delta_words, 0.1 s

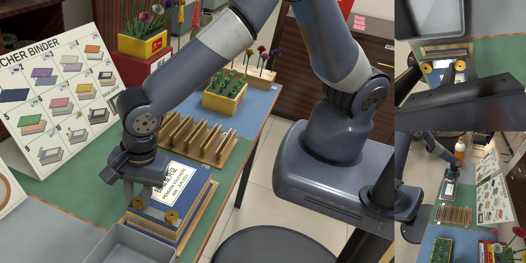R -65 538 489, 0 100 0, -98 0 20, 26. Base. Camera 621, 7 58 81, 99 -11 0

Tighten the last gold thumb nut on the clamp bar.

R right 0 tipaway 0 open 11
